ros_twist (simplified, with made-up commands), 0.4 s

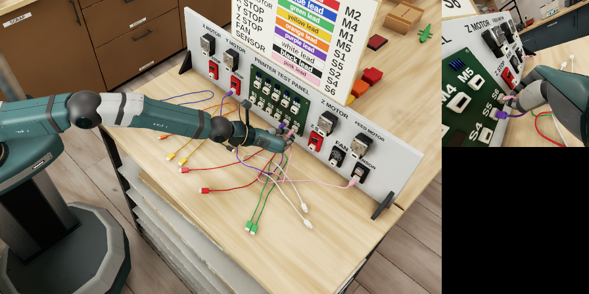R 592 716 76, -3 91 -42, 99 -2 -12, 1, tips 15 35 124, 16 56 125, 7 45 63. Base. Camera 1023 33 1009, -45 42 -78, 69 73 -1

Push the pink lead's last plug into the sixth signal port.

twist: {linear: {x: -0.001, y: 0.000, z: 0.000}, angular: {x: 0.01, y: 0.00, z: 0.00}}
gripper: {position: 0.000}
thumb: {thumb_x: 0.003, thumb_y: 0.007, thumb_z: -0.004}
index: {index_x: 0.002, index_y: -0.006, index_z: -0.004}
middle: {middle_x: 0.000, middle_y: 0.000, middle_z: 0.000}
cmd_vel: {linear: {x: 0.000, y: 0.000}, angular: {z: 0.000}}
